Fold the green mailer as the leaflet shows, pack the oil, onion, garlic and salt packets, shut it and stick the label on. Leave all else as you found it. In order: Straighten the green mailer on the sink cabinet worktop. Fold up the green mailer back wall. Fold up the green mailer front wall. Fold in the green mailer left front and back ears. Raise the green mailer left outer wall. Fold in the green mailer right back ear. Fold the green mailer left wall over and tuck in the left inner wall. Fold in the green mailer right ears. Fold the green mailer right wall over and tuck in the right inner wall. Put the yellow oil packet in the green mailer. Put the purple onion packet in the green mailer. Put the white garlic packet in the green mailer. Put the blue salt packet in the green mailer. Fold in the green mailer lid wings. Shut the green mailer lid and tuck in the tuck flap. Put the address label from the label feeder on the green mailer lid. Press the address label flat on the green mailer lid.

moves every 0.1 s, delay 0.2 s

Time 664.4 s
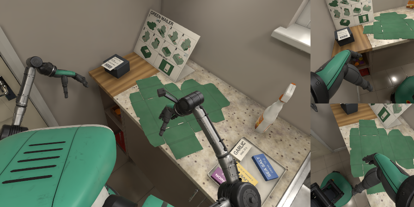C549 R516664365461587470507535593096t515488623i521606624m504606625r487607622l472604602e573652290 L413679423530588465430495429096t515512623i521394624m504394625r487393622l472396602e366677353

L568497503502518500500e538490527
L565494500503517501500e535486524
L560491497504516503500e534483521
L553489495505515504500e532481519
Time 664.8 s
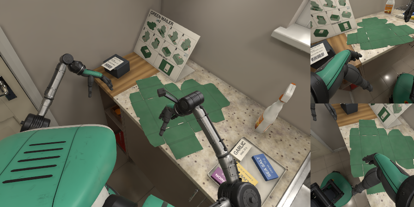C549 R516664365461587470507535593096t515488623i521606624m504606625r487607622l472604602e573652290 L442681425521587456413496451096t515512623i521394624m504394625r487393622l472396602e384675366

L546488495506513505500e528480515
L539488495506511505500e525480512
L531488495506510505500e521481509
L524490496505508504500e517483507
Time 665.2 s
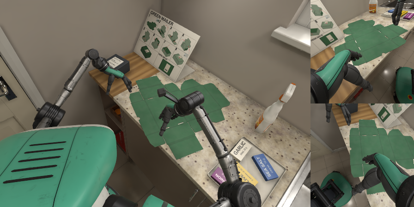C549 R516664365461587470507535593096t515488623i521606624m504606625r487607622l472604602e573653290 L465677423505591458404493472096t515512623i521394624m504394625r487393622l472396602e399666374

L518492497504506503500e513487505
L513494498503504503500e509490503
L507497499502502502500
L503498499
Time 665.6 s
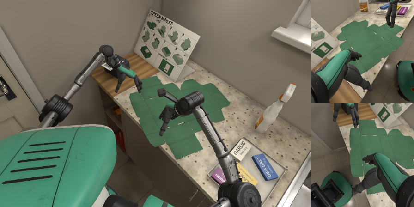C549 R516664365461587470507535593096t515488623i521606624m504606625r487607622l472604602e573652290 L477673421494594466402487484096t515512623i521394624m504394625r487393622l472396602e408657378

hold
hold
hold
hold
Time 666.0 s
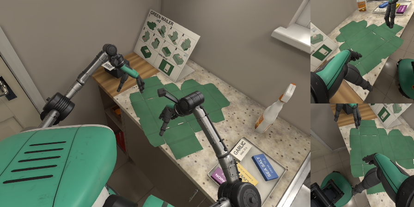C549 R516664365461587470507535593096t515488623i521606624m504606625r487607622l472604602e573652290 L478672421492594467402486485096t515512623i521394624m504394625r487393622l472396602e408657378

Lt502499500i500499499
Lt527482502i501494497m500494499r500498500
Lt554452492i503477488m500480496r499489496l498497498
Lt556425473i504470481m500466488r497476488l495493495
Lt524413456i504474480m500467484r496472483l491486489
Lt488429459m501480486l490484486
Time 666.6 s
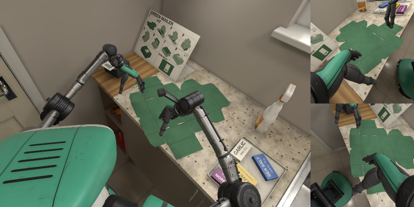C549 R516664365461587470507535593096t515488623i521606624m504606625r487607622l472604602e573652290 L478672421492594467402487485093t545494625i522385620m504385624r487389621l472395602e408657378

Lm501490491r498490492l493489489
Lt483484492i501496495m500492492r499492492
Lt491495498l499500499
Rt502501501i500501499 Ll500499499
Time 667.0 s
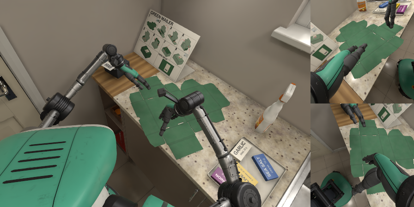C549 R516664365461587470507535593096t515488623i521606624m504606625r487607622l472604602e573652290 L478672421492594467402487485030t564401576i526360601m505352607r483361604l462381590e408657378

Rt527518502i501506497m500506499r500502499 Li500499499l499497497
Rt554548492i503523488m500520496r499511496l498503498
Rt556575473i504530481m500530490r497525488l495507495 Ll500500499
Rt524587456i504526480m500536481r496528484l491514489 Ll500500499
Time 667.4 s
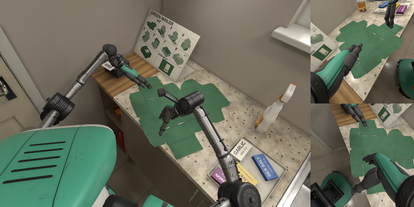C549 R516664365461587470507535593096t532497625i522610622m504610625r487608621l472605602e573652290 L478672421492594467402487485029t555396574i527357597m504346602r483356598l461379588e408657378

Rt488571459m500522485l491516486 Ll500501500
Rm501511491r498510492l493511489 Ll499496495
Rt483516492i501504495m501506494r499508492l497504495
Rt491505498m500505495r499506493l499500499
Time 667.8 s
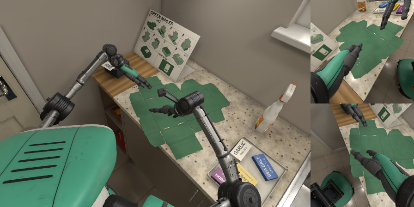C549 R516664365461587470507535593034t569595579i526640601m504648607r483638605l463619591e573652290 L478672421492594467402487485029t555396574i527357597m504346602r483356598l461382591e408657378

R503505504t496502499 L505504504
R511517513i500501499l499503496 L518515513
R517528521 L530523520
R518532523 L534526522
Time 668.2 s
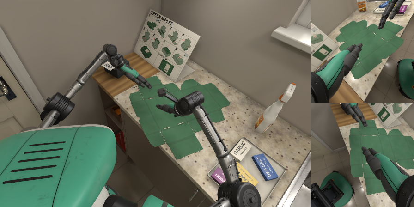C549 R517665365461587470507535593029t556604575i527643597m504653602r482644598l461618591e572653290 L479673421492594467402487485029t555396574i527357597m504346602r483356598l460379588e409657378

R516532519 L530526520
R510529511501500500500l499504495 L521528514
R503526504 L513528508
R500522501 L506526504
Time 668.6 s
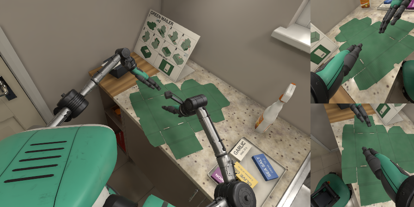C549 R525678374461587469506536593029t555604574i527643597m504654602r482645597l461619590e571657291 L492684430492594466402486485029t555396574i527357597m504346602r483356598l460379588e427649377

R500518500 L501522501l500501501
R500514499 L499517501l500498497
R500510499 L499512501
R501507495 L499508496r498501501
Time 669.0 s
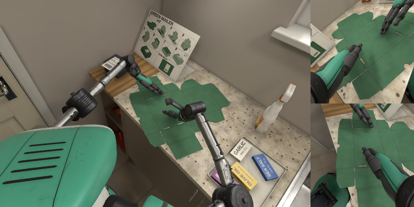C549 R525689375461587470506535593029t555604574i527643597m504654602r482645597l461621588e570662289 L495696432493594467402487485029t555396574i527357597m504346602r483355597l461380589e435647374

R502506492m500499501r499499501 L497507491m499501501
R502505489r499498502 L494506486r498502503
R503503486m498497504r498498503 L493505482m500503503r499503504
R504503483m498496505r497498503 L493503479m500504505
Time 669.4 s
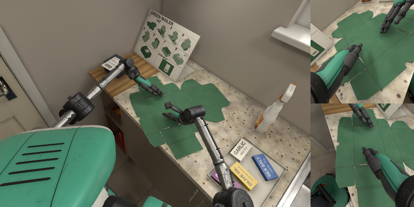C549 R526690373461588472506533594030t555604574i527643597m506656599r484647594l461621588e572662285 L495697430495595469402489484030t555396574i527357597m504344599r482352593l461379588e426657375

R505502483m497496505r496497504 L493503477
R505502482m497495505r496495506 L494503477m501504505r500505506e479515497
R506503482m496496504e507495484 L494504477m501505506r501506507e480512497
R507503482m496496505r498495506 L494504476m501505506r501506507
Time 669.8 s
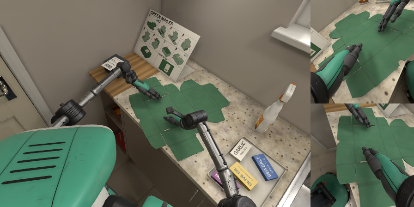C549 R527690367461588472506532594030t555604574i527643597m506655600r483648594l461621588e574662279 L492697422495595469402489484030t555396574i527357597m504344599r481352594l461379588e416666375

R508503481 L495504474498501503500m500506506r501507508
R509503480m497496505 L497504473r501507508
R509503481m497497503r497496505 L497504475m500505505r501507508
R506504488r497496505 L498505484
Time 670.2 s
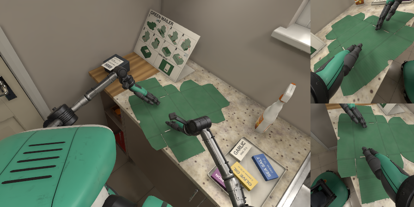C549 R530690360462588473506532595030t555604574i527643597m505654601r483646596l461621588e577660271 L490697412495595469402490484029t555396574i527357597m505347602r482354596l461379588e407672372

Rm497497503r497497504 Lr501507507
Rm497496504r497495505 Lm500504505
hold
L499505497m500503504r501506506
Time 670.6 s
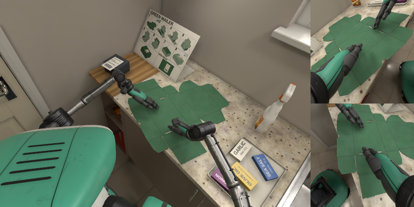C549 R532690356462588473506532595029t555604574i527643597m504654601r483646597l461621588e577659268 L489697407495595469402490484029t555396574i527357597m505348603r482355597l461379588e405674372

R501504495 L499506494m500503503l500501501
R503504492r496497503 L499506490m500503503l499498497
R507505488r496497502 L499506483m500503503r500506506
R510505484r496497501 L500506477m500503503
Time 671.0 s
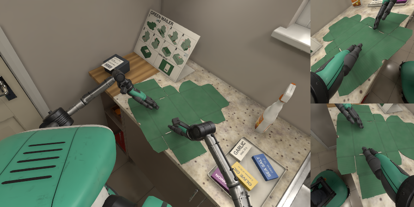C549 R532690355462589473506531595029t555604574i527643597m503652603r483643600l460621588e578658266 L489697406496595469402490484029t555396574i527357597m504347603r483356598l461380589e404674371

R513504481 L501505471498501503500
R516504479r494498500 L502505467m500503503r501507507
R519504479m498498502r495497501 L504505464r501505506
R520504479r495499500 L506505463m500502502
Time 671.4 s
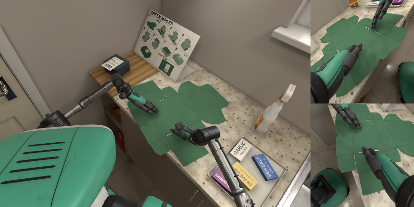C549 R536690349462588473506531595029t555604574i527643597m504652603r483644598l460621588e579655257 L489697396496595469402491484029t555396574i527357597m504348603r482356598l460379588e399678368

R521504480m498498502r496500499 L508505465r501506507
R521503482r496501498 L509504467r501506506
R519503485r498497504 L509505471
R516503489r499496506 L508505476
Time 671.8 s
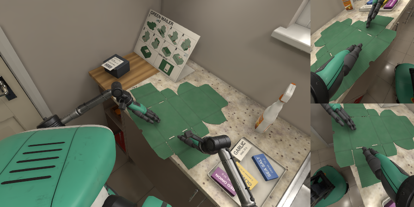C549 R543690342462588473506532595029t555604574i527643597m505653602r481645595l460621588e579650249 L491697383496595469402491484029t555396574i527357597m504347603r482355598l460379588e398681366

R512503492m496497504r500495506 L506505483
R508501494r499495506l500499500 L504503488r501505506
R505495496m496498503r498497503 L502495493498501504500m501502503
R503487500r498498503 L500486496498501503500
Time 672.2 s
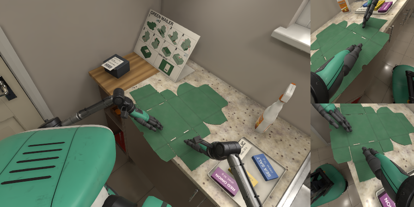C549 R549690337462588472506532595029t555604574i527643597m505653602r482646596l460621588e578646243 L494697374496595469402490484029t555396574i527357597m504348603r482356598l460379588e398683365

R501481508m497499501r499498503l499504495 L492482496500503498500m500499500
R498480518498501501500m501501498r502501500 L484483495503504493500m500498497r500498497l500501501
R497483531498503501500m503502497r502502498 L476489493505505488500r499495495l500498497
R498487541498503500500r502502498 L472494492505506486500r499495495
